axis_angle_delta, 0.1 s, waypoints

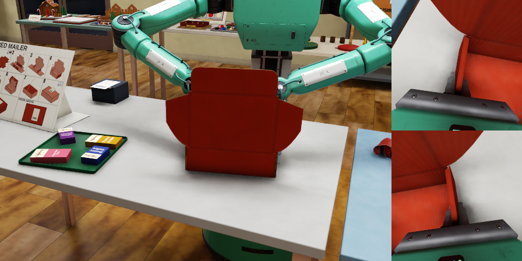R 652 -227 23, 45 1 -89, 2 -100 0, 9. L 648 23 23, 45 1 -89, 2 -100 -1, 9. Base. Camera 1733 -21 567, -91 -16 -39, -18 98 0

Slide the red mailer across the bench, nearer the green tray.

right position: 0.4 -0.6 0.0; rotation: 0.53 -0.78 -0.32 0.4; gripper: 0.0
left position: 0.3 -0.7 0.0; rotation: 0.53 -0.79 -0.30 0.4; gripper: 0.0
base: 0.1 0.0 0.0
